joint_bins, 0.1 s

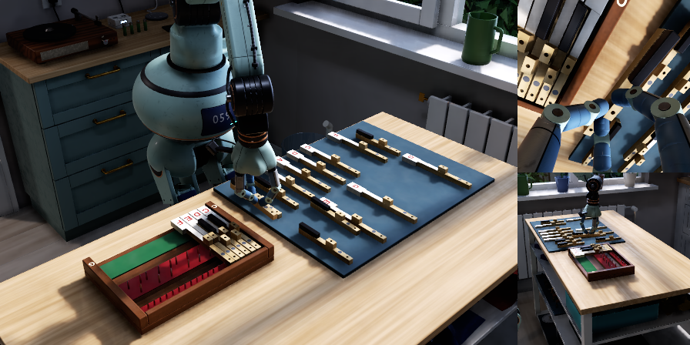R joints 26 46 85 6 49 -121, 491 -240 106, -7 7 -99, 0 100 8, 10, tips 0 -3 144, 18 8 146, -16 6 146. Torso joints 307. Base. Camera 1322 -957 837, -64 56 -52, 66 75 -1

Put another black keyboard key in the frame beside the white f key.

135 136 111 128 139 122 0 128 128 128 128 128 128 128 128 128 128 128 128 128
